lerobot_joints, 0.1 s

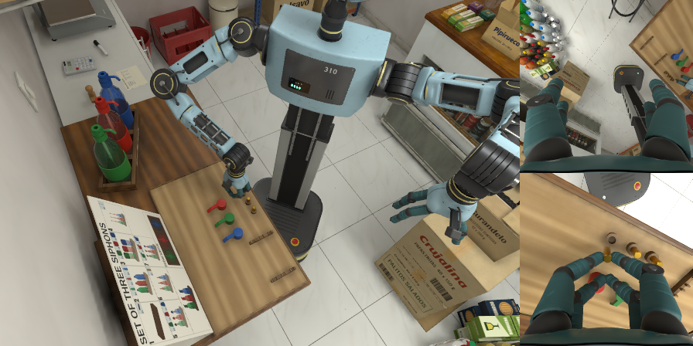R joints 51 49 -95 116 50 -72 0, 322 -157 65, 0 0 -100, 26 97 0, 6, tips 19 -10 131, 19 13 131, -19 4 131, -19 -7 131. L joints 143 56 -126 89 117 -101 116, 465 348 504, 0 0 -100, 0 -100 0, 112, tips 19 66 131, 19 -66 131, -19 -66 131, -19 66 131. Torso joints 898. Base. Camera 901 75 1165, -52 -14 -84, -35 94 7
{"right_j1.pos": 50.5, "right_j2.pos": 49.3, "right_j3.pos": -95.0, "right_j4.pos": 116.1, "right_j5.pos": 49.6, "right_j6.pos": -71.8, "right_j7.pos": -0.3, "right_grip.pos": 6, "right_thumb_x.pos": 18.6, "right_thumb_y.pos": -9.9, "right_thumb_z.pos": 130.6, "right_index_x.pos": 18.6, "right_index_y.pos": 12.8, "right_index_z.pos": 130.7, "right_middle_x.pos": -18.6, "right_middle_y.pos": 4.3, "right_middle_z.pos": 130.7, "right_ring_x.pos": -18.6, "right_ring_y.pos": -6.5, "right_ring_z.pos": 130.7, "left_j1.pos": 143.4, "left_j2.pos": 56.5, "left_j3.pos": -126.2, "left_j4.pos": 88.5, "left_j5.pos": 116.6, "left_j6.pos": -101.4, "left_j7.pos": 115.7, "left_grip.pos": 100, "left_thumb_x.pos": 18.6, "left_thumb_y.pos": 66.1, "left_thumb_z.pos": 131.0, "left_index_x.pos": 18.6, "left_index_y.pos": -66.1, "left_index_z.pos": 131.0, "left_middle_x.pos": -18.6, "left_middle_y.pos": -66.1, "left_middle_z.pos": 131.0, "left_ring_x.pos": -18.6, "left_ring_y.pos": 66.1, "left_ring_z.pos": 131.0, "t1.pos": 898.3, "forward.pos": 0.0, "left.pos": 0.0, "turn_left.pos": 0.0}

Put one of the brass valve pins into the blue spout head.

{"right_j1.pos": 54.3, "right_j2.pos": 58.7, "right_j3.pos": -92.0, "right_j4.pos": 118.1, "right_j5.pos": 56.8, "right_j6.pos": -71.0, "right_j7.pos": -9.6, "right_grip.pos": 0, "right_thumb_x.pos": 18.6, "right_thumb_y.pos": -0.1, "right_thumb_z.pos": 126.0, "right_index_x.pos": 18.6, "right_index_y.pos": -3.5, "right_index_z.pos": 123.8, "right_middle_x.pos": -18.6, "right_middle_y.pos": -10.6, "right_middle_z.pos": 122.4, "right_ring_x.pos": -18.6, "right_ring_y.pos": 8.7, "right_ring_z.pos": 123.3, "left_j1.pos": 143.4, "left_j2.pos": 56.5, "left_j3.pos": -126.2, "left_j4.pos": 88.6, "left_j5.pos": 116.6, "left_j6.pos": -101.4, "left_j7.pos": 115.8, "left_grip.pos": 100, "left_thumb_x.pos": 18.6, "left_thumb_y.pos": 66.1, "left_thumb_z.pos": 131.0, "left_index_x.pos": 18.6, "left_index_y.pos": -66.1, "left_index_z.pos": 131.0, "left_middle_x.pos": -18.6, "left_middle_y.pos": -66.1, "left_middle_z.pos": 131.0, "left_ring_x.pos": -18.6, "left_ring_y.pos": 66.1, "left_ring_z.pos": 131.0, "t1.pos": 898.3, "forward.pos": 0.0, "left.pos": 0.0, "turn_left.pos": 0.0}
